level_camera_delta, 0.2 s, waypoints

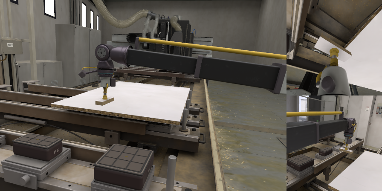R -152 208 843, 0 100 0, -49 0 87, 0. Camera 368, 1 21 98, 100 -5 0

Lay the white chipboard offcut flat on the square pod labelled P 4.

R521498447500500500500
